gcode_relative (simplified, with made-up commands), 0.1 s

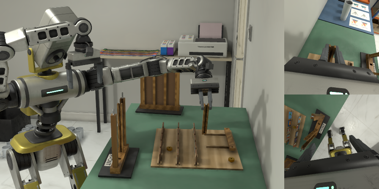R 340 31 371, 0 0 -100, 0 -100 0, 110. L 585 420 261, 62 -47 -63, -64 -77 -5, 19. Base. Camera 1604 -609 762, -78 55 -30, 58 81 -1

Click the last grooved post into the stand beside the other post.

T2 G91 G1 X0.8 Y-9.7 Z6.2 A-3.0 B-3.0 C0.0 S0.1
